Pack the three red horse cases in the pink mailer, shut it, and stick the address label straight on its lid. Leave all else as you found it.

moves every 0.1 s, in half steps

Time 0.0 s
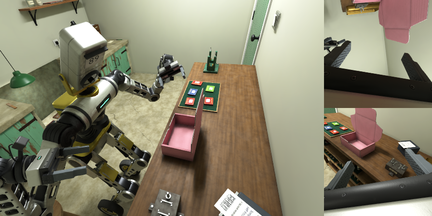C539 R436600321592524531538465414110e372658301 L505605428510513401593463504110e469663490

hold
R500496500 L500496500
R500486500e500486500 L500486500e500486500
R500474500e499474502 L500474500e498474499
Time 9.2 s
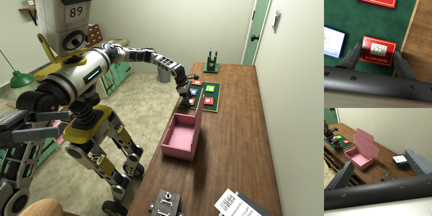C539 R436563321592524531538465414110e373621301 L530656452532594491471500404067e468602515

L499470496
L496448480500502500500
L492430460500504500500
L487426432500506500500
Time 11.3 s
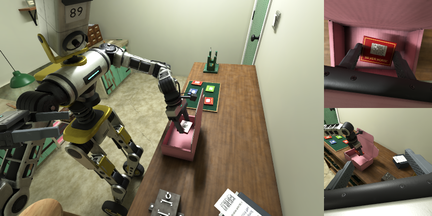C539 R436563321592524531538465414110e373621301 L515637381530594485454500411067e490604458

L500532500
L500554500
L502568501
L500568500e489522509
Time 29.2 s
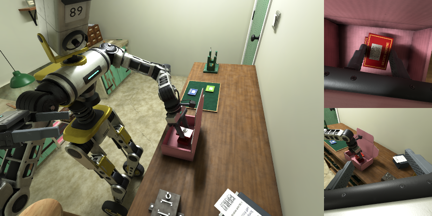C539 R436563321592524531538465414110e373621301 L515646381532593483454500411049e487609461

L500526500
L500514500502500501517
hold
hold
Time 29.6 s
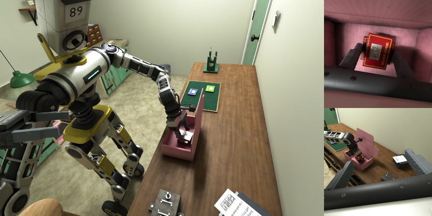C539 R436563321592524531538465414110e373621301 L515651381532594484454500411066e487610460

L500500500
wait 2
L497484503
L494464504
L494444511
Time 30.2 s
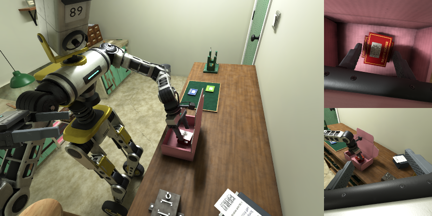C539 R436563321592524531538465414110e373621301 L514648381532593484454500411066e487609461

L497430520498502499496
L506432532498512499500
L515440539498522499492
L520448542496536499500
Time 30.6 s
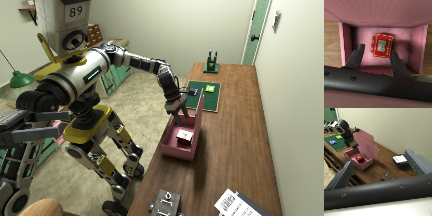C539 R436563321592524531538465414110e373621301 L515633388531593480447499415054e490603467

L521452545494548498491e504468569
L524456548494552498500e500468570
L526456549494554498490e494476561
L528460547494556498500
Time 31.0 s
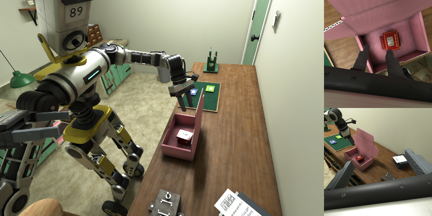C539 R436563321592524531538465414110e373621301 L520623398521591465418497442035e490597482

L530462548495556496500
L534466549495556496500
L539470549494556498500
L542476544494556498500
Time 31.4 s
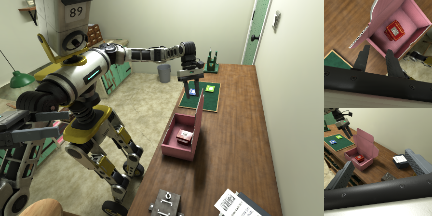C539 R436563321592524531538465414110e373621301 L528615409505589455402497482035e488593490

L546484539495554496500
L550498527495552496500
L549508516494550498500
L536514506497538497500
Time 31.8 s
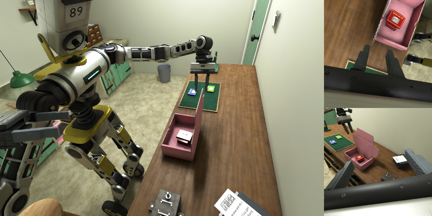C539 R436563321592524531538465414110e373621301 L539614416488587452402498522035e491590483

L522514499499524497500
L511508497499512497500
L504502499
hold
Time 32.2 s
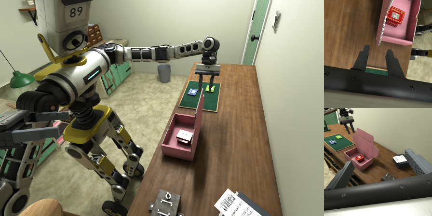C539 R436563320592524531538465414110e373621301 L542615415483586453406500533035e493588479

hold
hold
hold
R502500501500498500500
R506500500502496501500
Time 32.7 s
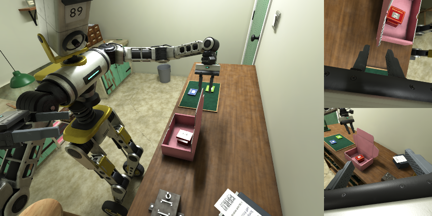C539 R436563321592524531538465415110e373621301 L542615415484587453406500533035e493589479

R510500501504496501500e513502498
R512500502504494499500e520502498
R514500503504492499500e520502496
R516500501504490501500e521500494
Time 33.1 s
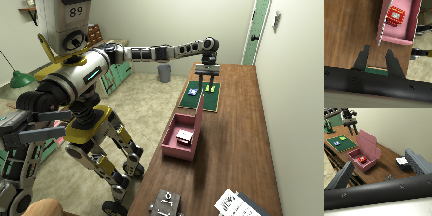C539 R439563321590523536542467415110e376621300 L542616415484587453406500533035e493589479

R520500503504488501500e525498496
R523500506506486502500e527500494
R527502509506486502500e531500496
R530502510503484503500e534498494
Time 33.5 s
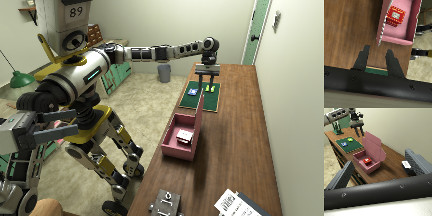C539 R443563322586523545551471419110e382621299 L542616415484587453406500533035e493589479

R534502511503484503500e538496494
R537502515505482504500e540496494
R540504518504480506500e542494493
R543504523502480507500e544490494
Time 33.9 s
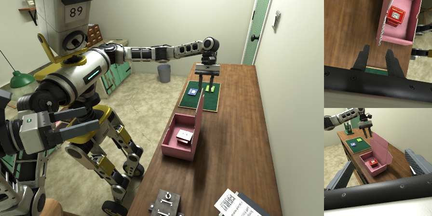C539 R453564325577524559564476427110e391620297 L542615415484587453406500533035e493589479

R544506525500482506500e544488494
R546508528499480508500e546486494
R548510533499480510500e548482495
R549510537496480511500e548480495
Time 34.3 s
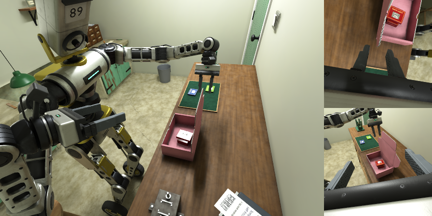C539 R463566332565530570576480438110e401616296 L542615415484587453406500533035e493589479

R548512539492480510500e546474494
R546516540490482511500e546474496
R545520542489482513500e543474497
R545524542489482513500e541470497
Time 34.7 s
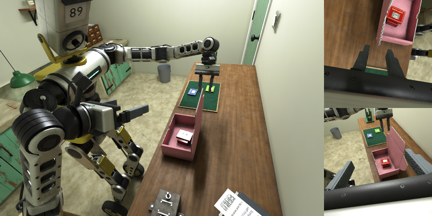C539 R474569341550540577586484452110e412610295 L542615415484587453406500533035e493589479

R544526540485484514500e539466496
R540530539483486513500e539464498
R536532537483488513500e534462499
R535536533480490515500e534462501
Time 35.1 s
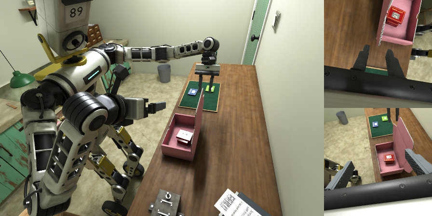C539 R483576350535555576593489464110e420602294 L542615415484587453406500533035e493589479

R534538526479492514500e530460499
R529540520477494513500e527462501
R527542513477496513500e522458499
R525542506477496513500e521458501
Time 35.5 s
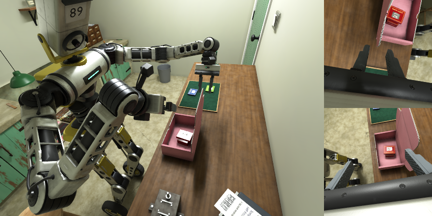C539 R490585355524571566596494471110e427593294 L542615415484587453406500533035e493589479

R523542499475498511500e520460503
R521540494475500511500e516458501
R519536487475500511500e511458499
R516534482478502510500e510464501 L500500500
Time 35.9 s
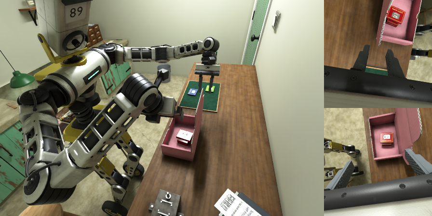C539 R494593354517582554596498473110e431584295 L542615415484587453406500533035e493589479

R516532478479502508500e509470503
R513530475479502508500e508468503
R511526474480504508500e506468502
R509520473483504507500e504474501
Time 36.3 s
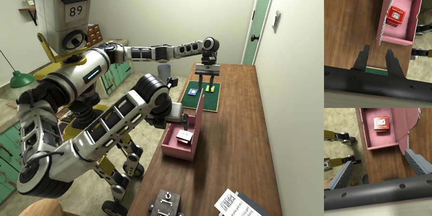C539 R498601348511592538596500471110e432577295 L542615415484587453406500533035e493588479

R509518473484504505500e502476501 Le502500501
R506514475486504504500e500480500
R505510478489502503500e500482500 Le499498502
R504508480491502503500e498486499
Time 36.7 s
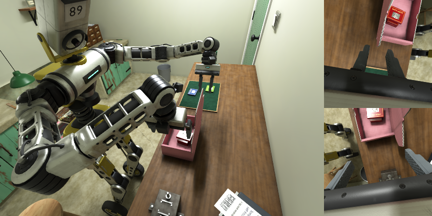C539 R499604343509596527595500469110e433572296 L542615415484587453406500533035e493588479

R503508484492504504500e503488503
R501504490495502503500e498492499
R500502494e498494499
R501500498498500499500e498496499
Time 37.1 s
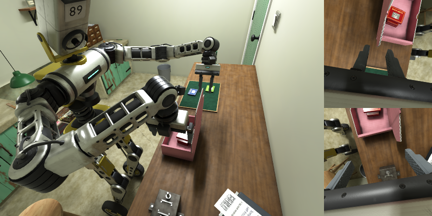C539 R500605340508597523595501467110e433570296 L542615415484587453406500533035e493588479

hold
hold
hold
R512504502 L499506496
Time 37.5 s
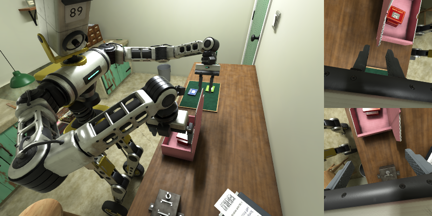C539 R500605340508597523595500467110e433570296 L542615415484587453406500533035e493588479

R528506503500500500460 L498514493
R548512508 L496526488
R562516510500500500460 L495534484
R561526512501500498462 L494538479
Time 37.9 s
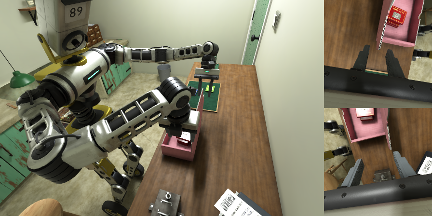C539 R509608341507597523595501467064e440571302 L541621413484587453406500533035e492591479

R551534513 L494536481
R532544513 L494526485
R515548513 L497516491500498500464
R505540510 L497508495
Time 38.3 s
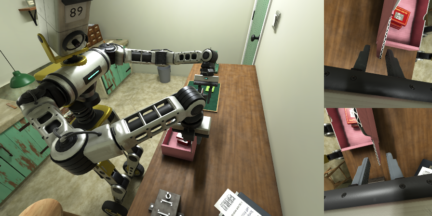C539 R517617344508597523595500467035e446574307 L540627409484587453405500533020e492594477

R502526507
R501512503
hold
hold
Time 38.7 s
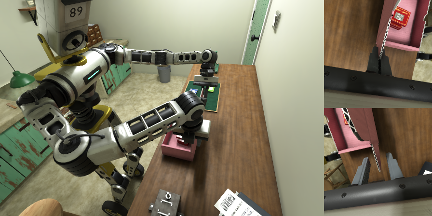C539 R517620345508597523595500467035e446576307 L540627409484587453405500532002e492594477

R500500500500500500464
hold
hold
hold
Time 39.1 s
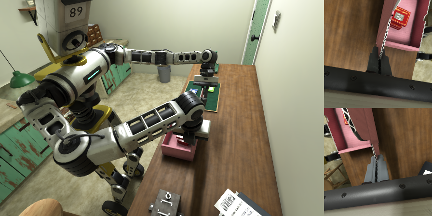C539 R517620345508597523594500467001e446576307 L540627409484587453405500532002e492594477

hold
hold
R497500501500508500500 L497500501502494501500
R495500503500518500500 L496500501500484500500
R492500504500528500500 L489500503500472500500
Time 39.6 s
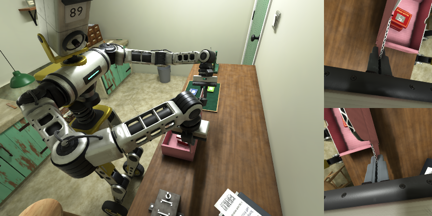C539 R517620345510597522592500461001e445576306 L539627409487587452404500527002e491595480

R490500505500538500500 L485500501500462500500
R489500509500546500500 L483500501500454500500
R489500509499548502500 L484500499502452501500
R490500511499548502500 L482500498501452503500
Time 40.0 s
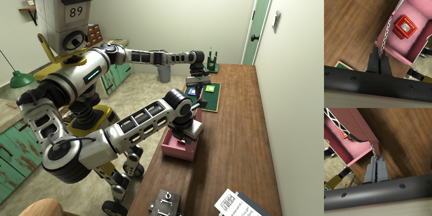C539 R514620347517597517571500430001e442576303 L535627410506587450401500489002e487599489

R490500511500550500500 L482500496500452500500
R492500512500550500500 L483500494500452500500
R494500513499548502500 L484500492502452501500
R496500513499548502500 L484502491502450501500
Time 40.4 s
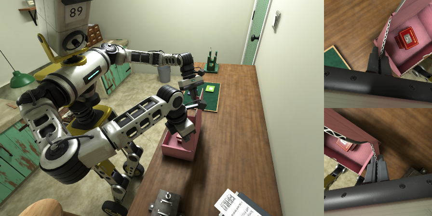C539 R512620350523597510540500409001e441575302 L531627409524586456412500453002e485601493

R495500515500548500500 L484502491500452500500
R495500515500548500500 L485502489500452500500
R497500516500550500500 L487502487500452500500
R497500516500550500500e514486515 L487502487500452500500
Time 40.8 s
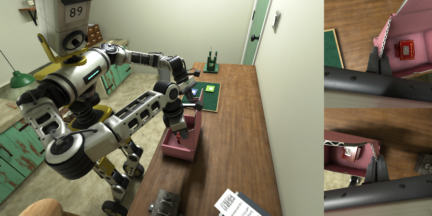C539 R512620353526597501503500400001e443574304 L528627406539586467435500424002e485603490

R497502516501548498500 L485502487499454497500e510504470
R495502515501544492500 L485504487496456492500
R492504516498542487500 L485508487493458489500
R488508517497536482500 L484510491492464485500
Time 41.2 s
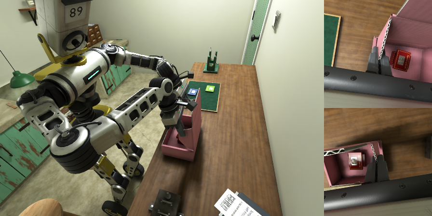C539 R510621356530595491474500404002e446572307 L525628404552583479461500408002e486605483

R484510516497530478500 L485512495490472480500
R481514513494520473500 L484516497487482475500
R480518510492510468500 L485520501487490470500
R478520510490504465500 L484522505488496466500
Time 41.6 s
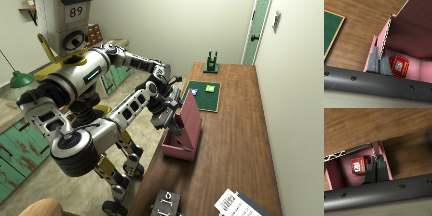C539 R506625359551583480459503409001e445574306 L522631403573565480476497403002e483611484

R477522507488500466500 L485524506489500465500
R479524506486496466500 L487524506491504463500e473522531
R482524504485494470500 L489524507494506466500
R486518504489494477500 L494518506497506476500
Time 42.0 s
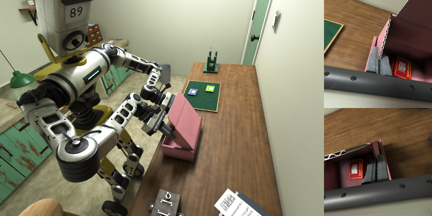C539 R501629360571565474463503407001e445580306 L519636404587542473472496404002e477617490

R491512501492494487500 L496512505499506483500
R496506501496496494500 L499508504
hold
L500502500
hold
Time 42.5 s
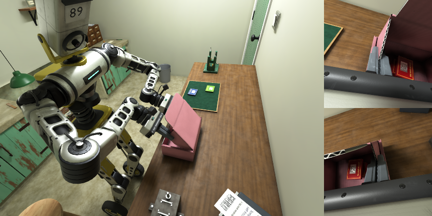C539 R500631360574561473465502406001e445581306 L518637405588537471470498405002e475618493

R500500500500500500516
hold
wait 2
R499498502
R492494504
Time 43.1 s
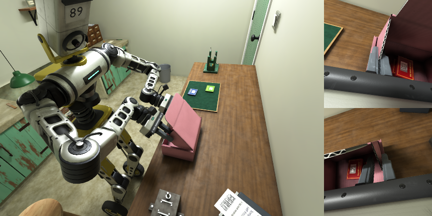C539 R500630361574561473465502406017e445581306 L518637405588537471470498405002e475618493

R484486505
R476476503497496501500
R473468497494488504500
R482464485491476509500
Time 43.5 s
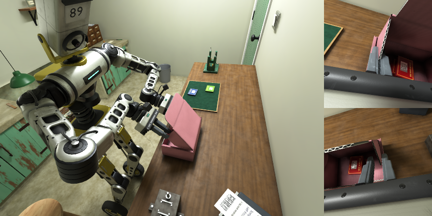C539 R495625361575562475469500405017e443578305 L518637405588537471470498405002e475618493

R492462472487466515500
R505462466484460518500e435446449
R515460467482456517500e434444457
R522456478480454516500e451454475
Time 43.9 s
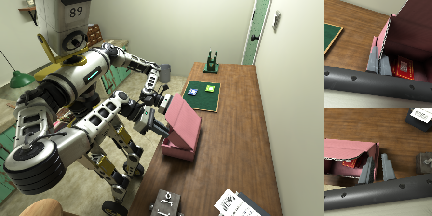C539 R496617354572569489499486401017e430567294 L518637405588537471470498405002e475618493

R527454490479454518500
R532458506481454519500
R535462520482454517512
R535468533480454516500
